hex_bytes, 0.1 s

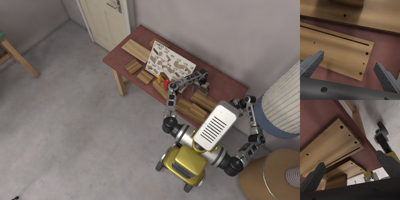R 616 1480 599, -38 92 -8, 42 10 -90, 110. L 399 1498 782, 2 94 -33, -79 22 57, 110. Base. Camera 1580, -2 90 43, 100 2 0

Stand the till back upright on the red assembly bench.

8347E08377F27FF6A20007EB83E7ED80D83E7F5000800800800
